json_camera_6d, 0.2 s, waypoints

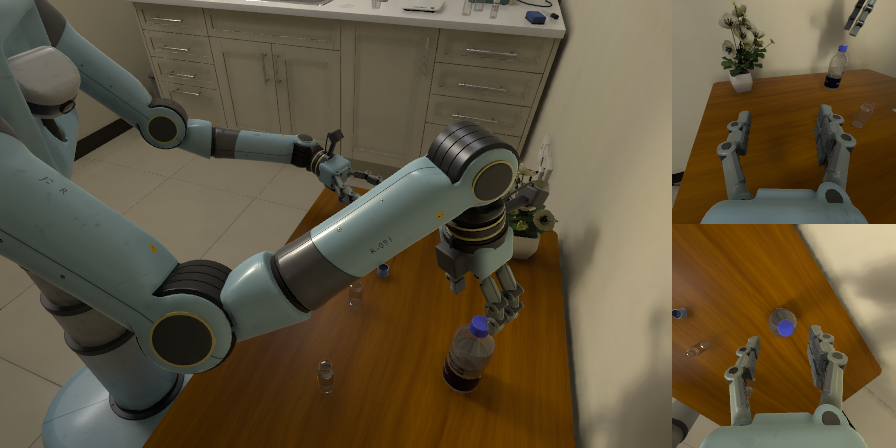R 195 107 517, 28 72 64, 51 45 -73, 62. L 87 -64 861, 75 52 -41, -66 49 -57, 80. Camera 617, -1 -76 -65
{"right": {"position": [0.195, 0.107, 0.517], "rotation": [0.815, -0.527, 0.243, 0.510, 0.451, -0.732], "gripper": 0.062}, "left": {"position": [0.087, -0.064, 0.861], "rotation": [0.094, -0.695, -0.713, -0.658, 0.494, -0.569], "gripper": 0.080}}

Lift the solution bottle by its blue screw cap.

{"right": {"position": [0.204, 0.111, 0.519], "rotation": [0.825, -0.496, 0.272, 0.516, 0.464, -0.720], "gripper": 0.062}, "left": {"position": [0.087, -0.064, 0.861], "rotation": [0.094, -0.695, -0.712, -0.657, 0.494, -0.569], "gripper": 0.080}}
